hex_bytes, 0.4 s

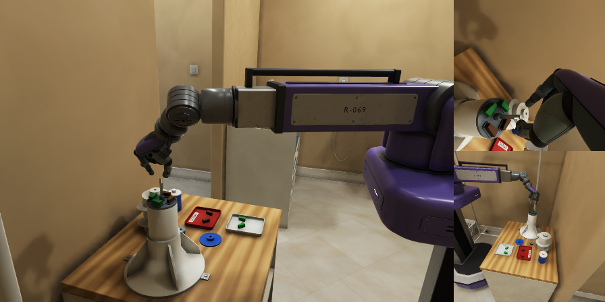R -171 275 671, 12 90 41, -95 -1 31, 10, tips 15 28 122, 15 68 123, 6 36 86, -9 31 78, -19 32 70. Camera 584, 1 30 95, 100 -2 0

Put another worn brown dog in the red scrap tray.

6E180596C8068797BADF680380B7FD80C7E18017FF7FE8128008007EF800800800
